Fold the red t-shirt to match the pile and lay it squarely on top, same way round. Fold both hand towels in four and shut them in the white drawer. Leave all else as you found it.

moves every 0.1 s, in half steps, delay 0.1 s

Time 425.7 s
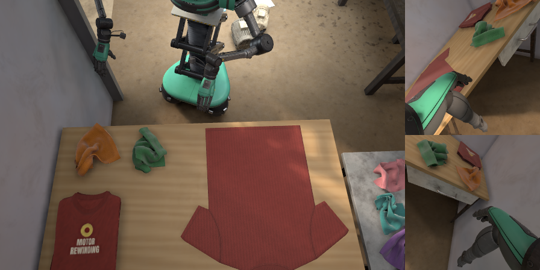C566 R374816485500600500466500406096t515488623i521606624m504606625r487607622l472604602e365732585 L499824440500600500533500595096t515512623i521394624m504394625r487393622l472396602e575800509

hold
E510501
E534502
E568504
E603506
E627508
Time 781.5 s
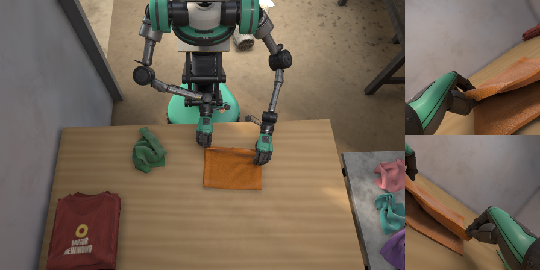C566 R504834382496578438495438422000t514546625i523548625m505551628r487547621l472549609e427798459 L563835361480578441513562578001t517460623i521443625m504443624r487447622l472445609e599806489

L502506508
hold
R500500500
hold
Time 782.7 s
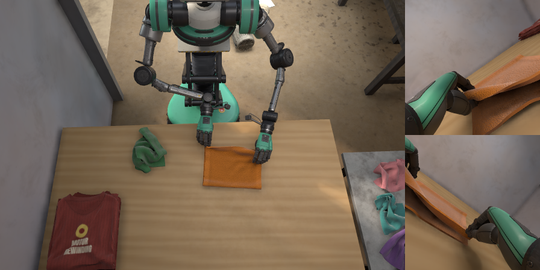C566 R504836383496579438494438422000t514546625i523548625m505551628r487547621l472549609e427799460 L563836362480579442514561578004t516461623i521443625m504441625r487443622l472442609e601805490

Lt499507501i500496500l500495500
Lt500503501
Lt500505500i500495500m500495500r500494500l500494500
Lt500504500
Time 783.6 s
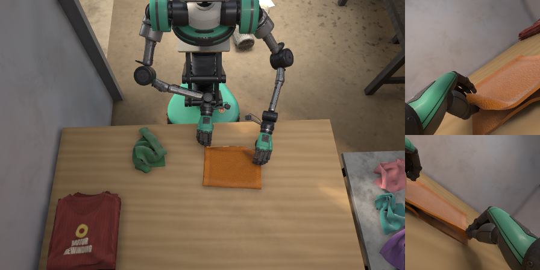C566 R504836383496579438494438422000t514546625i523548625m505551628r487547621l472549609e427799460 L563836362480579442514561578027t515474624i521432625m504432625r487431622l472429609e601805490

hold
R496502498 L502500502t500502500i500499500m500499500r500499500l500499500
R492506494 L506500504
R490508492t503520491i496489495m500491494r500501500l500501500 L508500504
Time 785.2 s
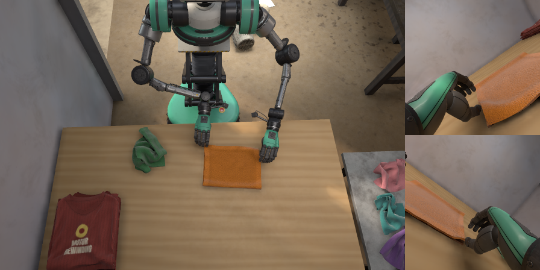C566 R501833384496578438494438422024t515527624i521566625m504566625r487567621l472569609e423798460 L572833366480579442514561578034t515478624i521428625m504428625r487428622l472426609e608799493

R490484514 L526488511
R490482514 L528488511i500499500r500499500
R488482514t500498500i500501500m500501500l500501500 L526488511
R490484512 L522490508
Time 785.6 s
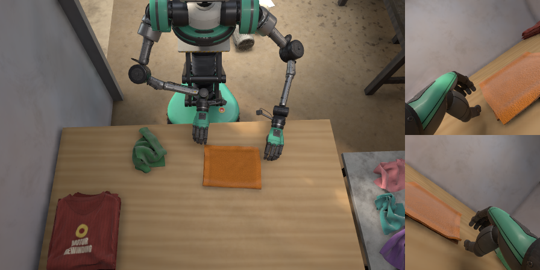C566 R499830387496579438494438422035t515522624i521572625m504572625r487573621l472574609e420797461 L578831368480579442514561578035t515478624i521428625m504428625r487427622l472425609e612795495

R492488510 L518490506
R496492506 L512494504
R498496504
hold
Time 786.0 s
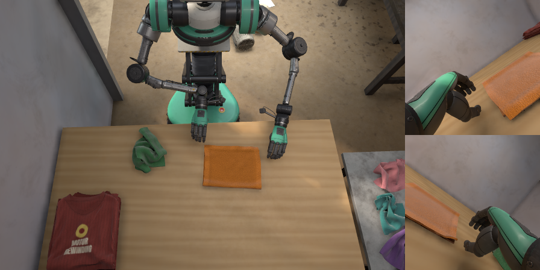C566 R498828389496579438494438422036t515521624i521572625m504572625r487573621l472575609e419797461 L580830369480579441514561578035t515478624i521427625m504428625r487427622l472425609e614792496

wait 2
R494490508498492500500i500501500m500501500l500501500 L500488502502496504500t500502500i500499500m500498500r500498500l500498500
R486482516496484500500t500499500r500501500 L500474504506494510500t500504500i500497500m500496500r500497500l500497500
R469474529494476500500 L498456508510490516500t500504500i500496500m500495500r500496500l500496500
R457472539492470498500i500501500m500501500r500501500l500501500 L494444508512488520500m500497500
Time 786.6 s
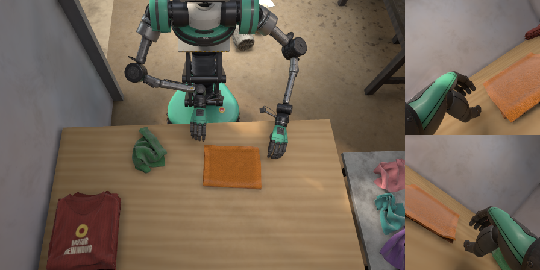C566 R496826390500578437500437422037t515521624i521573625m504573625r487573621l472575609e411795463 L580827369478579443509560579041t514481624i521425625m504425625r487425622l472423609e614793497

R449474547490466498500r500501500e399456548 L492440510513486524500t501504500i500496500m500496500r500496499l500496500
R445480551490466498500t501499500m500501500l500501500e399450558 L490442510515488524500i500498500m500498500
R443490551490468498500e409450566 L488446508517492526500t500504500i500496500m500496500r500496500l500496500
R443496549492470498500t500499500i500501500r500501500l500501500 L484452506517496526500i500498500m500498500r500498500
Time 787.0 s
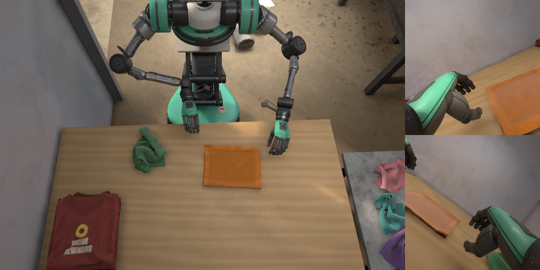C566 R487821400516573434516432429039t515520624i521574625m504574625r487574621l472576609e392786474 L578816371470580448493552585049t515485624i521422625m504421625r487420621l472419609e615793498

R443502547494472498500 L482456504517500528500t500504500i500496500m500497500r500497500l501497500
R443506547496474498500m500501500 L478460506517502528500t500502500i500498500
R439510549496474498500 L472462503519504530500t500503500i500497500m500497500r500497500l500498500
R435510551494474498500 L466462503519506530500
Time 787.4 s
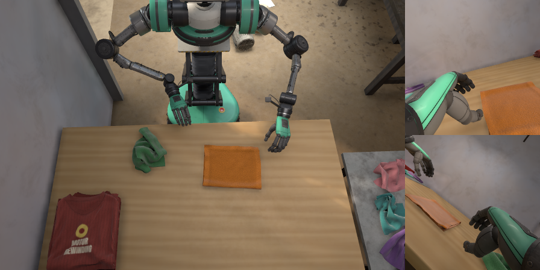C566 R476821409529570435528429436040t515519624i522575625m504575625r487575621l472577609e379776490 L574807373454578458483539591055t515488624i521418625m504418625r487417621l473415609e616789495

R429514552494474498500 L460464503519506530500t500503500i500498500m500497500r500498500l500498500
R429518550496476498500t500499500 L460466503517506528500i500498500r500498500
R439518543498480498500 L464472503513504524500l500499500
R457516533498486498500 L474480501510504518500
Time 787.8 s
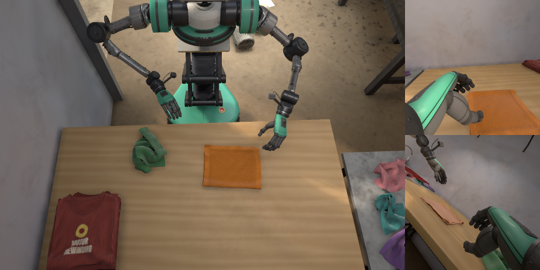C566 R462824420540568439538426444041t515519624i522575625m504575625r487575621l472577609e373765504 L565800373437572470480523595061t515491624i521415625m504415625r487415621l472412609e614790491

R478508518498492498500 L486490502506502510500
hold
hold
hold
